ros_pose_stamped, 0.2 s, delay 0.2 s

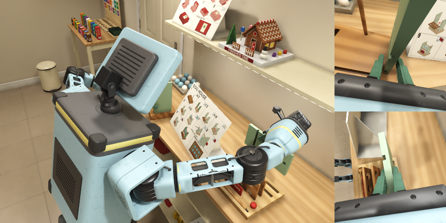R 641 -298 241, 8 57 -82, 99 -15 0, 14. L 542 389 90, 75 -33 -57, -41 -91 -1, 30. Base. Camera -251 -692 999, 52 63 -58, 78 -63 1
right_pose: {position: {x: 0.6405, y: -0.2976, z: 0.2407}, orientation: {x: -0.722, y: -0.622, z: -0.229, w: 0.198}}
right_gripper: {position: 0.0138}
left_pose: {position: {x: 0.5416, y: 0.3886, z: 0.0903}, orientation: {x: 0.867, y: -0.188, z: 0.452, w: 0.091}}
left_gripper: {position: 0.0299}
base: {forward: 0.0000, left: 0.0000, turn_left: 0.000}

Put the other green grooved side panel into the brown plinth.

right_pose: {position: {x: 0.6320, y: -0.2956, z: 0.2432}, orientation: {x: -0.719, y: -0.630, z: -0.221, w: 0.194}}
right_gripper: {position: 0.0000}
left_pose: {position: {x: 0.5349, y: 0.3919, z: 0.0954}, orientation: {x: 0.868, y: -0.185, z: 0.452, w: 0.090}}
left_gripper: {position: 0.0298}
base: {forward: 0.0002, left: -0.0001, turn_left: -0.001}
